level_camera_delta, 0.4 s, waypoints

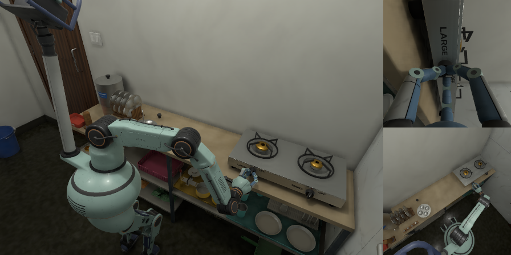R 311 854 797, 57 3 82, 45 -85 -28, 7, tips 0 -10 143, 7 0 142, -15 7 146. Base. Camera 917, 1 58 81, 100 -1 0

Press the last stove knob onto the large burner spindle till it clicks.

R498499496500499499493t500511495i488497493m523489488 B501500501
